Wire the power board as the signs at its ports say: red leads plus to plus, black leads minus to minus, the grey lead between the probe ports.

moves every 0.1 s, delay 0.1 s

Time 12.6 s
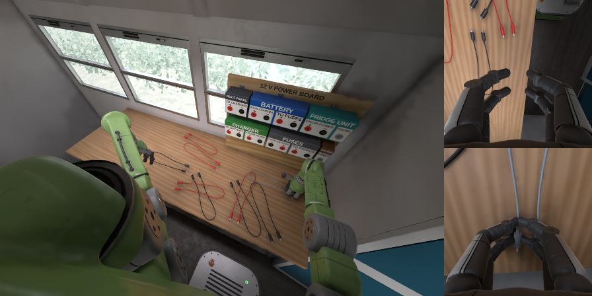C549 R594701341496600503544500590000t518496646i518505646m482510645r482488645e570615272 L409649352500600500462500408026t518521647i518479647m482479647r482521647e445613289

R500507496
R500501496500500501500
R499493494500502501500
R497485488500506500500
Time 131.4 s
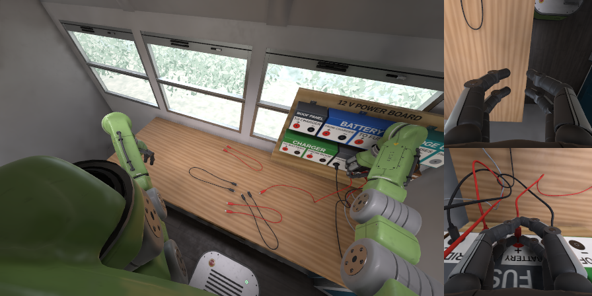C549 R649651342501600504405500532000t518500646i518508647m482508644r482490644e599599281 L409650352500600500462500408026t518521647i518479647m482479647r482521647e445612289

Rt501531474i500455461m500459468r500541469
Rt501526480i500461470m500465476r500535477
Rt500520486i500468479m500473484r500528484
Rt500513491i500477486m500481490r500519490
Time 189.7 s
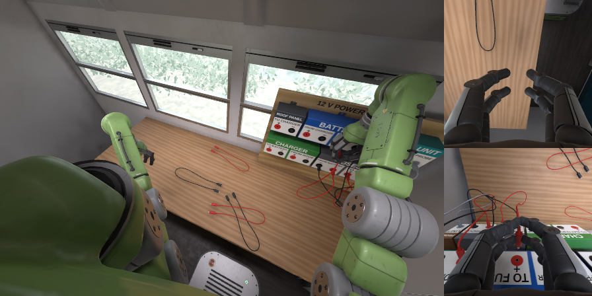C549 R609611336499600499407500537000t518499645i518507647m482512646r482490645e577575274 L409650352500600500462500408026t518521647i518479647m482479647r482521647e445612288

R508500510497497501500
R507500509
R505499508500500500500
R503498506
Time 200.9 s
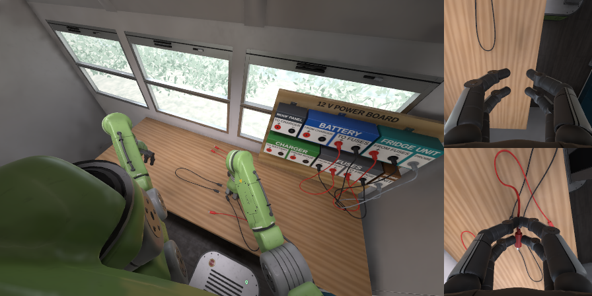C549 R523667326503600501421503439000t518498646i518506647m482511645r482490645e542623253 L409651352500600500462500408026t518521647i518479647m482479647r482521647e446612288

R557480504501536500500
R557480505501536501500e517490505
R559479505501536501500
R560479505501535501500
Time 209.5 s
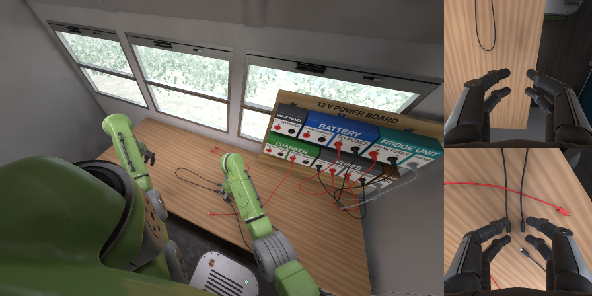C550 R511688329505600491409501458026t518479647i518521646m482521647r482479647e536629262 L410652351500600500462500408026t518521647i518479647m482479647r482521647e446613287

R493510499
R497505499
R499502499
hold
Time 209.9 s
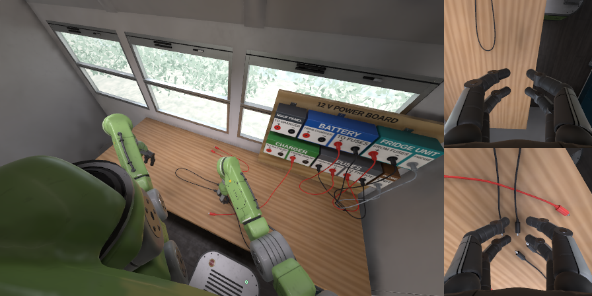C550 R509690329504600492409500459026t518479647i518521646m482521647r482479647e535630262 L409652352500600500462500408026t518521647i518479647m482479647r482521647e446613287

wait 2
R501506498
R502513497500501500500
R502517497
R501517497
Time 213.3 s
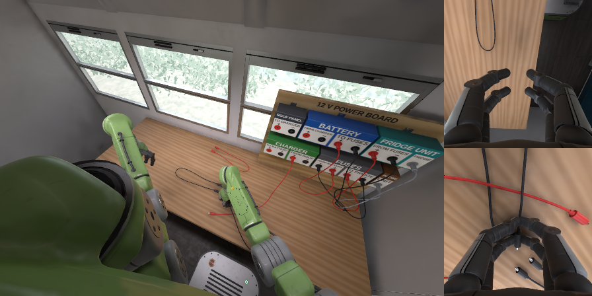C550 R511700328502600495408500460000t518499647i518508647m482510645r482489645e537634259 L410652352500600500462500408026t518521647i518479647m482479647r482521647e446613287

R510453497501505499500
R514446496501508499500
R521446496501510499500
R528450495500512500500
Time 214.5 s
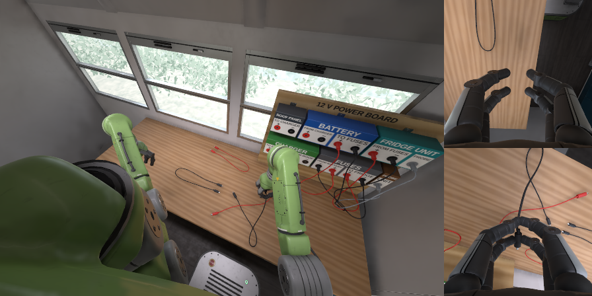C549 R558657321501600500401501512000t518499647i518508647m482510645r482489645e552622249 L409651352500600500462500408026t518521647i518479647m482479647r482521647e445613288

R557483493501514499500
R554486499501512500500
R549490511501511500500
R543494522501509499500
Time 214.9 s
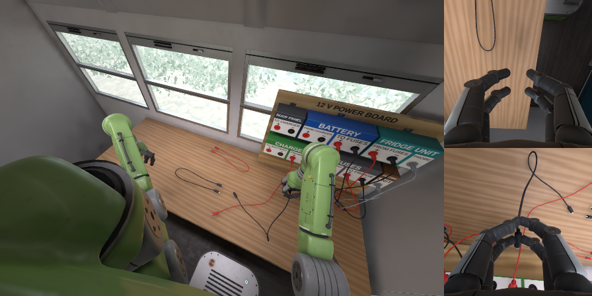C549 R580652321500600502404500530000t518499647i518508647m482510645r482489645e559618252 L409651352500600500462500408026t518521647i518479647m482479647r482521647e445613288

R534498531501507499500
R526501535501506499500
R519502533
R513502527
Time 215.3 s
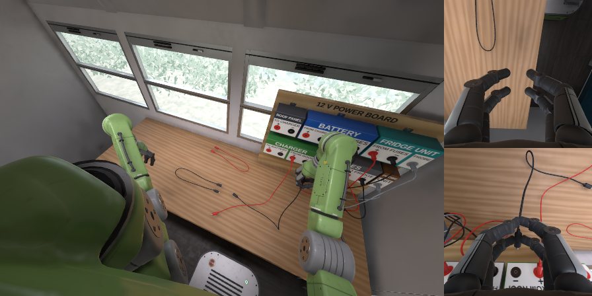C550 R592652334501600502407500538000t518499647i518508647m482510645r482489645e566617265 L409652352500600500462500408026t518521647i518479647m482479647r482521647e445613287

R508501518
R504500511
R502500505
R501500502501500500500
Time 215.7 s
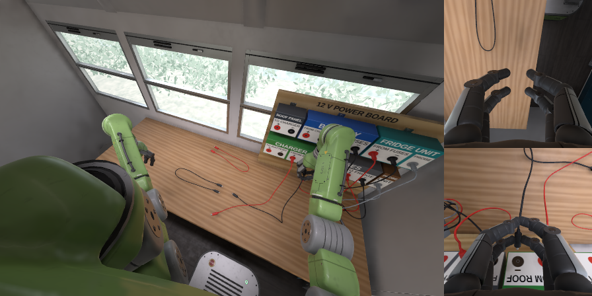C550 R594653340501600502407501538000t518499647i518508647m482510645r482489645e568616271 L409652351500600500462500408026t518521647i518479647m482479647r482521647e445613287

hold
R500500500
hold
hold
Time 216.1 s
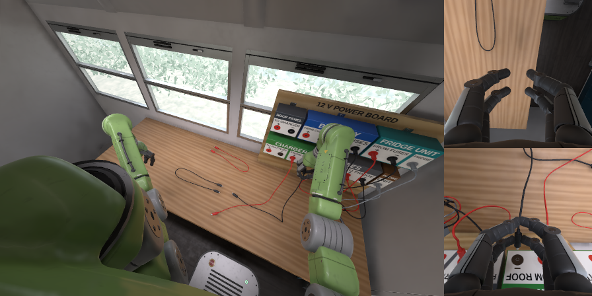C550 R594653341501600503407500538000t518499647i518508647m482510645r482489645e568616271 L409652351500600500462500408026t518521647i518479647m482479647r482521647e445613287

hold
R503500503501499500500
R505501507501497500500
R507502510501496500500
R507503510501497500500
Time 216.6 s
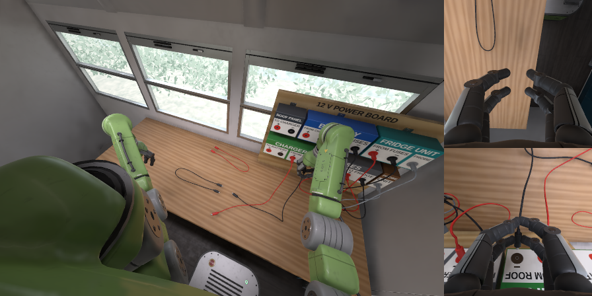C549 R596653344501600503406500534000t518499647i518508647m482510645r482489645e570616274 L409652352500600500462500408026t518521647i518479647m482479647r482521647e445613287

R506501509501498500500
R505500508
R504499507
R503499505
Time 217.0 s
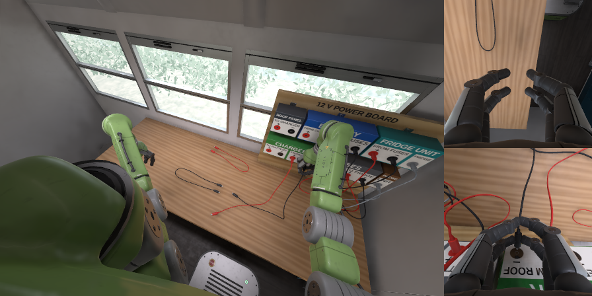C550 R598654348501600504405500533000t518499647i518508647m482510645r482489645e571615277 L409652351500600500462500408026t518521647i518479647m482479647r482521647e445613287

R503499504
R503499503
R502498502
R501497501
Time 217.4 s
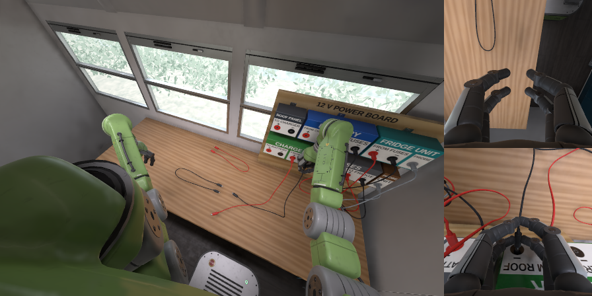C549 R599654350501600504405500533000t518499647i518508647m482510645r482489645e572614278 L409651352500600500462500408026t518521647i518479647m482479647r482521647e445613288

R501497501
R502498502
R502498503
R503498504
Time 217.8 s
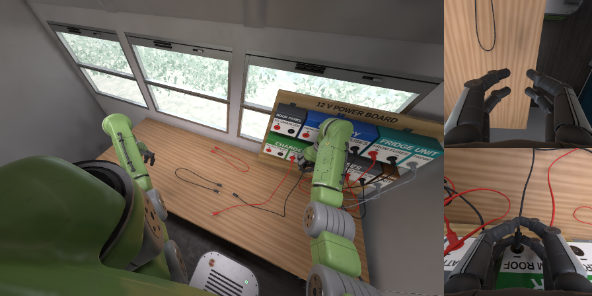C549 R599654350501600504405500533000t518499646i518508647m482510645r482489645e572613279 L409651352500600500462500408026t518521647i518479647m482479647r482521647e445613288

R504498506
R505497508501500499500
R505497509
R505498510502500498500
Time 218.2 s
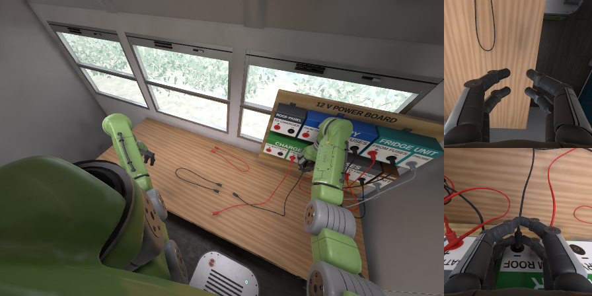C549 R600654352501600504406500533000t518499646i518508647m482510645r482489645e573612282 L409651352500600500462500408026t518521647i518479647m482479647r482521647e446613289

R504499508502500499500i500447447m500451456
hold
R504500506
R503500504500499500500
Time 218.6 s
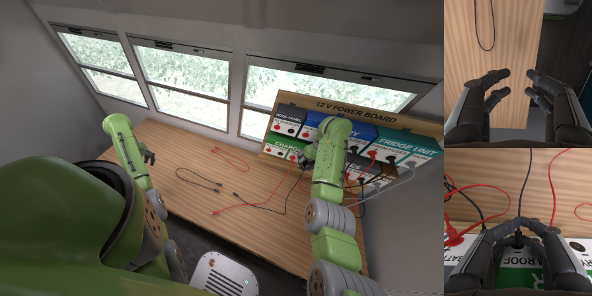C549 R600653354502600505406500533000t519499646i518508647m482510645r482489644e573613282 L410651352500600500462500408026t518521647i518479647m482479647r482521647e446613289

hold
R502500504
R502500503500500500500
hold
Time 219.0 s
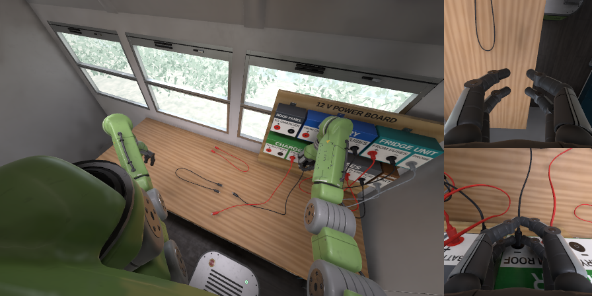C549 R600653353501600504406500533000t519499646i518508647m482510645r482489644e573612282 L409651352500600500462500408026t518521647i518479647m482479647r482521647e446613289

hold
R502500502
R501500501
R501500500
R500500499
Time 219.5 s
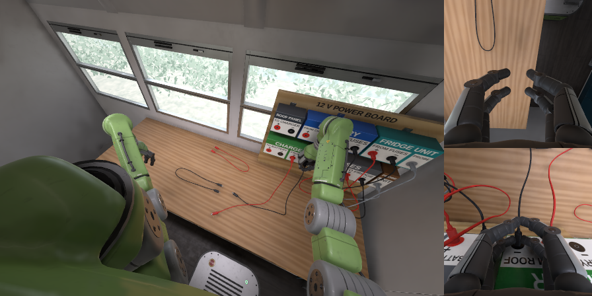C549 R600653352501600504406500533000t519499646i518508647m482510645r482489644e573612281 L409651352500600500462500408026t518521647i518479647m482479647r482521647e446613288

R500500498
hold
R500501498
hold
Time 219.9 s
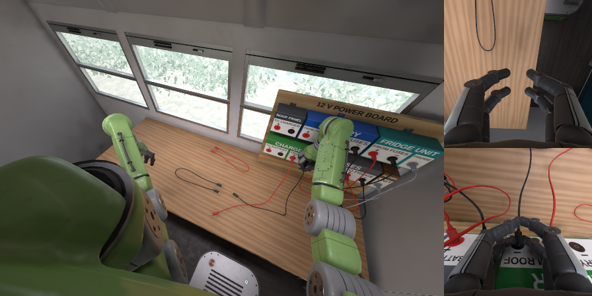C549 R600653351502600504406500533000t519499646i518508647m482510645r482489644e572613280 L409652352500600500462500408026t518521647i518479647m482479647r482521647e445613287

hold
R500500498t500538467i500448449m500452457r500548459 L509502499
R500499498t500526480i500459468m500463474r500537475 L519505500500501500500
Rt500499495i500489491m500489494r500511494 L531509500500509500500
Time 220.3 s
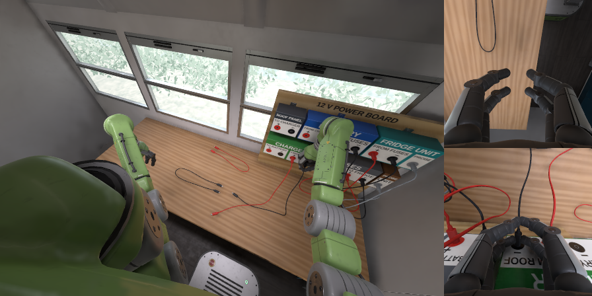C550 R600653351502600504406500533000t519499646i518508647m482510645r482489645e572613279 L413653352500600500461500408026t518521647i518479647m482479647r482521647e447613286

R499498497t500482500i500511499m500509501r500492501 L538511500500518501500
R498493493t500480501i500514501m500511502r500490502 L540512499500528501500
R495488488t500485502m500512502r500489502 L538511499500534500500
R491486477500502500500t500495501m500506501r500494501e498500496 L534510500500537500500e511505491
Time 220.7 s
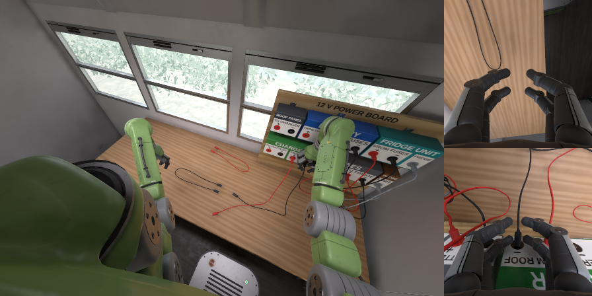C550 R598651349501600504406500533023t519479646i518518646m482520647r482480646e571613278 L428658352498600500431499428026t518521647i518479647m482479647r482521647e452618282

R486487467500505500500i500503500m500501500r500499500 L531510500500537501500
R484492458500509500500r500501500 L529509500500537501500
R485497454499513501500 L528509499500537501500
R495499453499516501500 L526508500500537501500
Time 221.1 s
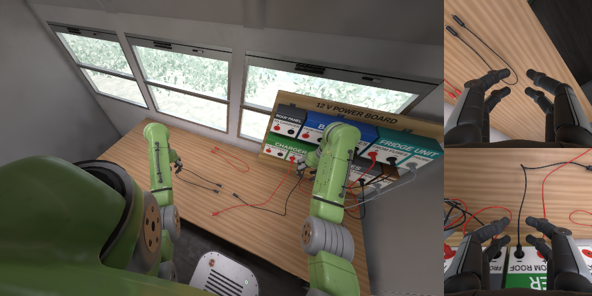C549 R593648334502600505410500544026t519479647i518521647m482521647r482479646e566617265 L441663353497600501404497473026t518521647i518479647m482479647r482521647e456622279

R507501453498518501500 L526508500499538501500
R518503454498520502500 L526508501499538501500
R525504457498521502500 L525508501499537501500
R531504459498522501500 L525507500499537501500
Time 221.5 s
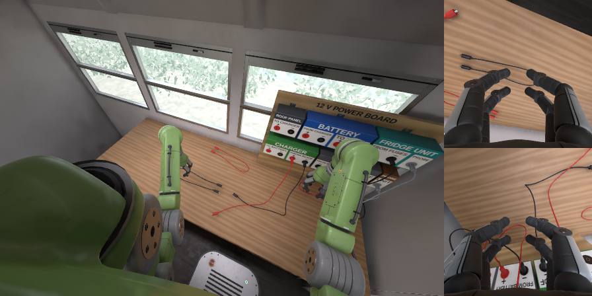C549 R598649316501600503425499566026t519479647i518521647m482521647r482479646e565616251 L451666353496600502404495527026t518521647i518479647m482479647r482521647e459626279

R534503461498522501500 L525507500499537501500
R535503462499522501500 L525508500499537501500
R535503463499521500500 L525508500499537501500
R536503464499520500500 L525508500498537501500
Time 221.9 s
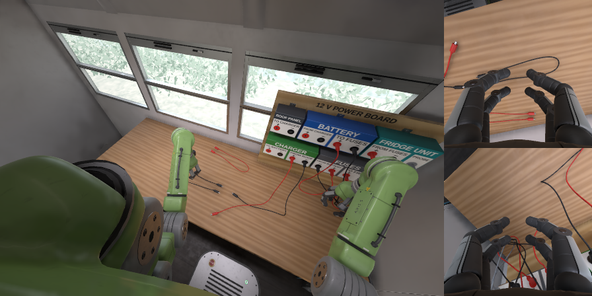C549 R612650300500600502449499586026t519479647i518521647m482521647r482479646e567617244 L462670354495600502431495573026t518521647i518479647m482479647r482521647e460630279

R536503466499518500500 L525508500498537501500
R535503467498514500500 L526510500498537501500
R532503469499511500500 L527511500499537502500
R527502473499507499500 L528513501499538502500
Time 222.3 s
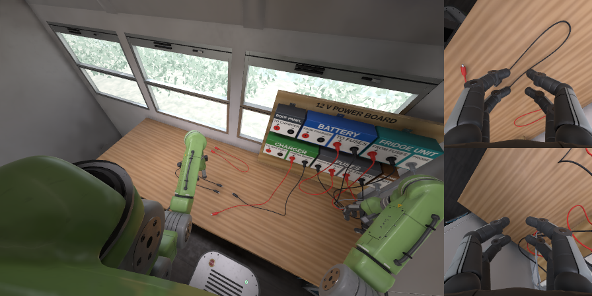C549 R627652286499600501469499595026t519479647i518521647m482521647r482479646e572617241 L473674354493600503478496598026t518521647i518479647m482479647r482521647e463634280

R521502478 L529517500498537502500
R515500485 L530522500498536501500
R509500490500500500500 L529526500498533501500
R504500494 L525526500499523501500
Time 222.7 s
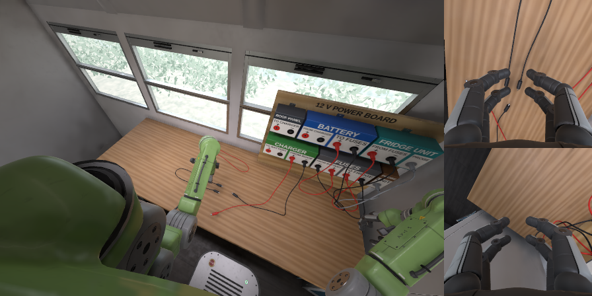C549 R634652279500600500472500596026t519479647i518521647m482521647r482479646e574617239 L487684355492600503534500594026t518521647i518479647m482479647r482521647e466638281

L520523500499512500500
L513517500
L508511500
L504506500
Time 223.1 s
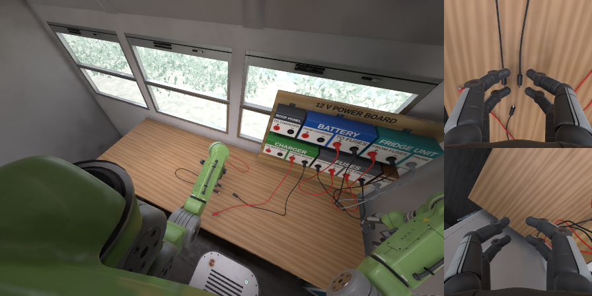C549 R634653279500600500472500596026t519479647i518521647m482521647r482479646e574617239 L492690355492600503540501592026t518521647i518479647m482479647r482521647e467640282

hold
hold
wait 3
R498499500
hold
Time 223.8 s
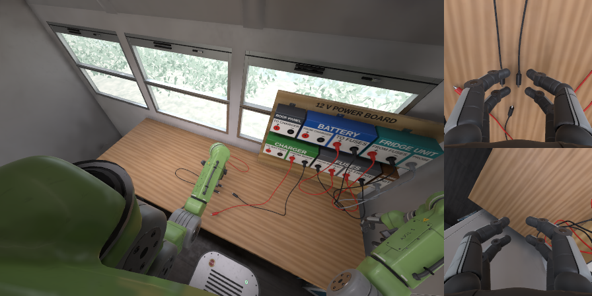C549 R634652279500600500472500596026t519479647i518521647m482521647r482479646e574617239 L492691355492600503539500592026t518521647i518479647m482479647r482521647e467640282

hold
hold
L498507500e500507500
L498513501501501500500
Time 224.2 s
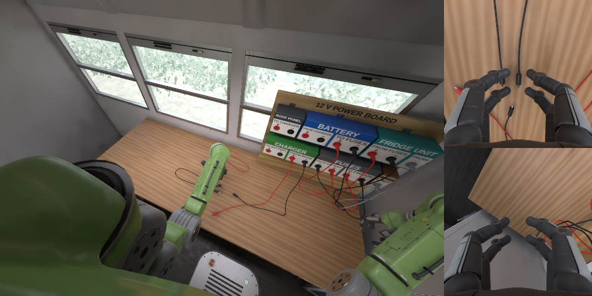C549 R634652279500600500472500596026t519479647i518521647m482521647r482479646e574617239 L492691355492600503539500592026t518521647i518479647m482479647r482521647e467640282

L498516502
L499515502
L498517500
L499516500
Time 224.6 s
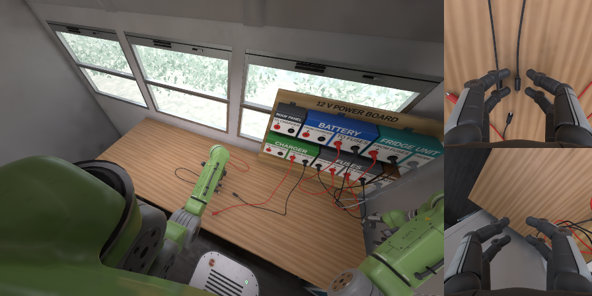C549 R634651279500600500472500596026t519479647i518521647m482521647r482479646e574616239 L492697356492600504540500592026t518521647i518479647m482479647r482521647e467641282

L499513500
L500508499t500497500i500503500m500503500r500497500
L499505499t500495500i500505500m500505500r500495500
Lt500495500i500505500m500505500r500495500
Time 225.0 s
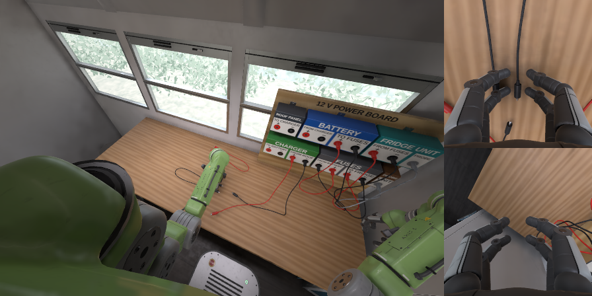C549 R634651279500600500472500596026t519479647i518521647m482521647r482479646e574616239 L492702356492600504540500592023t518520647i518480647m482480647r482520647e467642282

L499501499t500495500i500505500m500505500r500495500
Lt500495500i500505500m500505500r500495500
L500502499t500495500i500505500m500505500r500495500
Lt500495500i500505500m500505500r500495500
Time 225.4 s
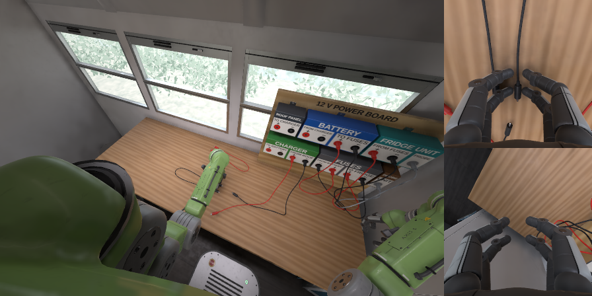C549 R634651279500600500472500596026t519479647i518521647m482521647r482479646e574616239 L492702356492600504540499592010t518513647i518486647m482486647r482514647e467642282

L499503499t500495500i500505500m500501500r500499500
L499504499t500495500i500505500
L499505499t500495500i500506500
L499505499t500495500i500506500
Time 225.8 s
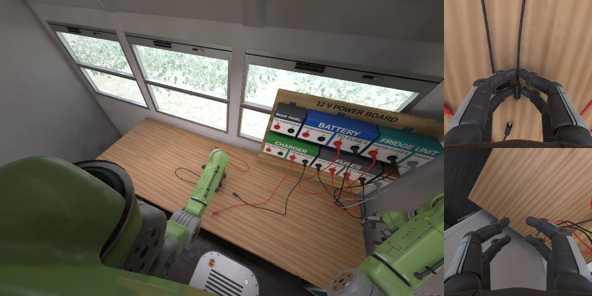C549 R634651280500600500472500596026t519479647i518521647m482521647r482479646e574616240 L492702356492600504540499591000t518507647i518491647m482486647r482513647e467642283

L499506499499500500500t500494500i500507499m500501500
L499507499499500499500t500497499i500505498m500502500r500498500
L499508499499500499500t500481489i500528484m500526488r500475488
L499509498499500499500t500466476i500547462m500545470r500456469
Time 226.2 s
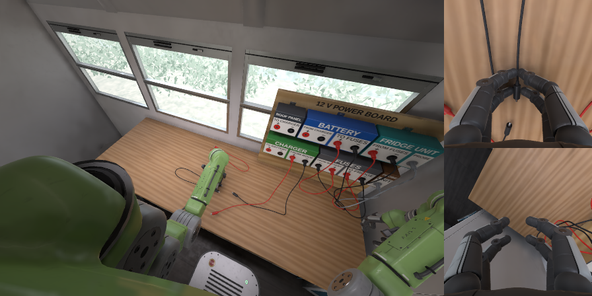C549 R634651280500600500472500596026t519479647i518521647m482521647r482479646e575616240 L492703357494600503540500591000t518506648i518492648m482485646r482512646e467642284

Lt500458464i500554444m500553453r500448452
Lt500461466r500449453
L499507498500500500500m500552454
Li500553446m500552455r500450454
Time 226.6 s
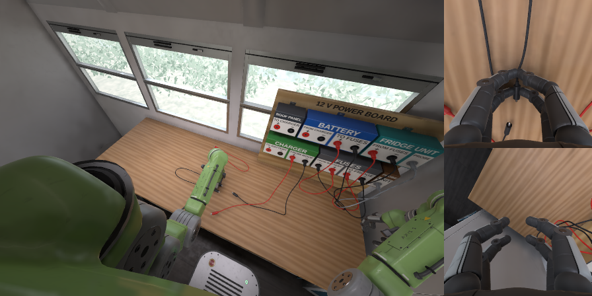C549 R634651280500600500472500596026t519479647i518521647m482521647r482479646e575616240 L492703357495600503541499591000t519503646i518494647m482487645r482509645e467642284

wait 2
L500500497
L502492496
L506476497500497500500i500553445
L510461497501493500500
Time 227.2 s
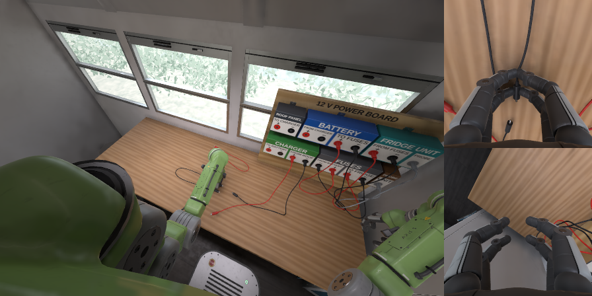C550 R634651279500600500472500596026t519479647i518521647m482521647r482479646e574616239 L493699355495600502539500592000t519503646i518494647m482487645r482509645e467641282

L515450494501485499500
L521446492501477498500
L531447491501471498500
L540453490500467498500
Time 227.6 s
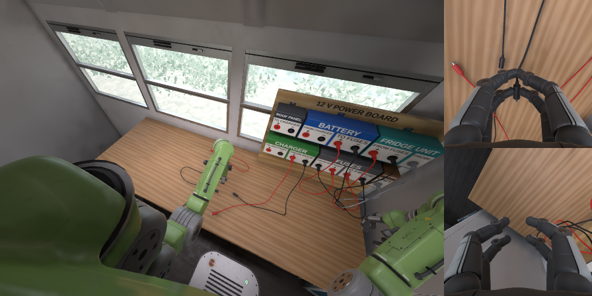C549 R634651279500600500472500596026t519479647i518521647m482521647r482479646e574616239 L502678353496600504511497599000t519503646i518494647m482487645r482509645e470635284

L548462488500464497500
L552470486500462497500
L552475485500463497500
L553476485501463497500
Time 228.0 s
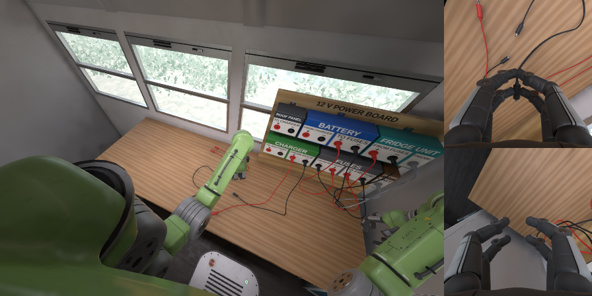C549 R634651279500600500472500596026t519479647i518521647m482521647r482479646e574616239 L525664347498600503454497589000t519503646i518494647m482487645r482509645e478624287

L554476485501463497500
L555476485500464497500
L554477489500468497500
L553480495500472497500
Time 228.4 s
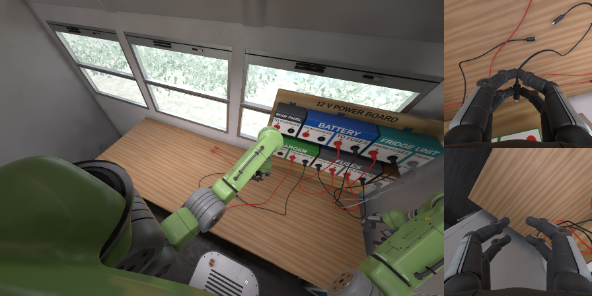C549 R634651279500600500472500596026t519479647i518521647m482521647r482479646e574616239 L546655342499600503421498561000t519503646i518494647m482487645r482509645e490612291

L546485507500478497500
L538492517500485498500e531483521
L527497524500492498500
L517501525
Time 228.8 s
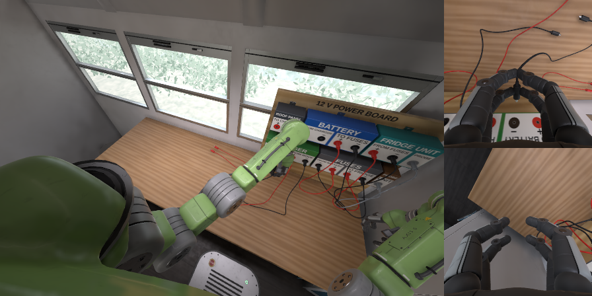C549 R634650279500600500472500596026t519479647i518521647m482521647r482479646e574615239 L564651348500600502408499540000t519503646i518494647m482487645r482509645e503603298

L508502520
L503502513
L500501506
L499499503
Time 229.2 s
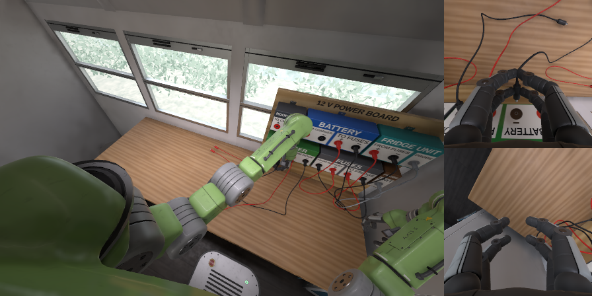C549 R634650279500600500472500596026t519479647i518521647m482521647r482479646e574615239 L566652353501600502408500540000t519503646i518494647m482487645r482509645e507601302

hold
L499499501
hold
hold
